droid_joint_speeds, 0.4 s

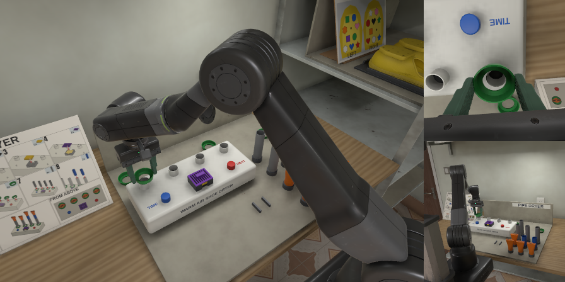R joints -30 54 60 0 66 30, 636 256 139, 0 -1 -100, 0 100 -1, 55. Torso joints 506. Base. Camera 44 415 743, 64 -43 -63, -56 -83 0

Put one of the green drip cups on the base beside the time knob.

[0.00, 0.05, -0.04, 0.00, -0.01, 0.00, 0.54, 0.000, 0.000, 0.000, 0.000]
